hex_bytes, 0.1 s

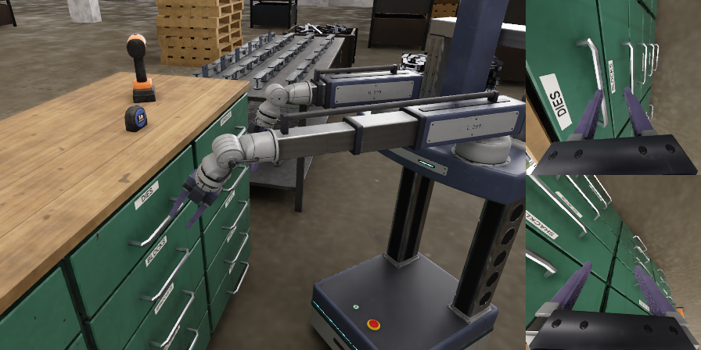R -52 578 1163, -39 91 -9, 47 11 -87, 80. L -204 559 807, -53 83 15, 80 55 -22, 40. Camera 636, 0 48 88, 100 0 0

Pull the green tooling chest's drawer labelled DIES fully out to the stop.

8008008008008008000007FC7D48178008008007FA
